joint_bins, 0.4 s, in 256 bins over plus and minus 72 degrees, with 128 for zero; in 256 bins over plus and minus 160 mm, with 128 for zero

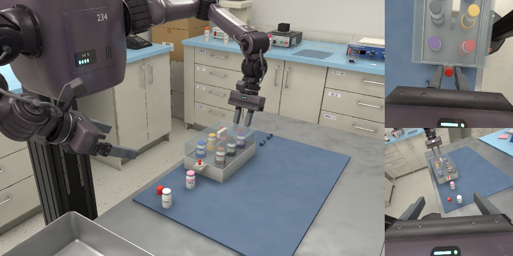R joints -20 59 23 137 -66 20 -120, 351 -142 1072, 19 84 -51, 95 -28 -11, 110. L joints 109 79 -127 105 -64 16 -155, 405 349 924, -1 -32 -95, -100 1 1, 27. Torso joints 777. Base. Camera 868 -600 1420, -52 74 -43, 82 57 0

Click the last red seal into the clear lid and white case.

128 128 128 128 128 128 128 255 138 134 140 140 111 129 146 63 128 128 128 128
